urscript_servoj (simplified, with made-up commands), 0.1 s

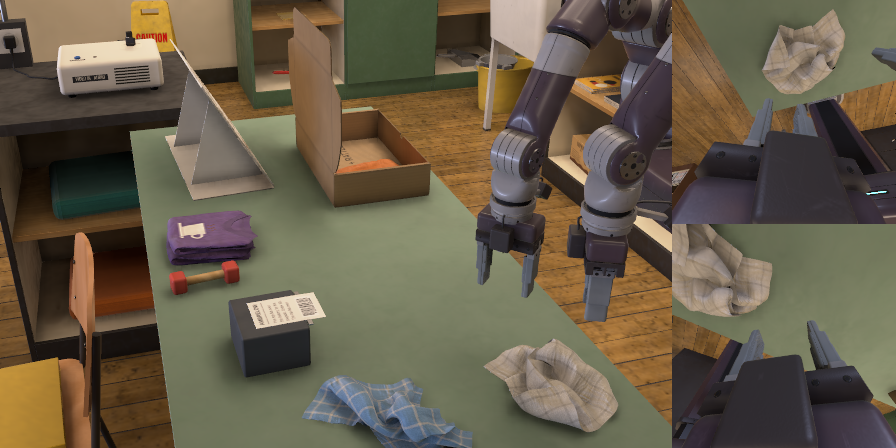R joints -29 32 26 86 0 36 -14, 429 14 118, -1 -1 -100, 68 -73 0, 64. L joints 3 9 29 107 0 35 -30, 390 205 188, -2 0 -100, -45 -89 1, 32. Torso joints 753. Base. Camera 971 1034 815, -22 -86 -47, -97 25 -1
right: servoj([-0.5050, 0.5659, 0.4565, 1.5052, -0.0037, 0.6285, -0.2464])
right: rq_move(81)
left: servoj([0.0475, 0.1640, 0.5026, 1.8757, 0.0004, 0.6167, -0.5183])
left: rq_move(168)
set_torso([0.753])
set_base([0.000, 0.000, 0.0000])

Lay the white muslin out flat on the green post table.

right: servoj([-0.5153, 0.5982, 0.4449, 1.4694, -0.0022, 0.6406, -0.3774])
right: rq_move(86)
left: servoj([0.0596, 0.1690, 0.5012, 1.8687, -0.0141, 0.6164, -0.6106])
left: rq_move(159)
set_base([0.000, 0.000, 0.0001])
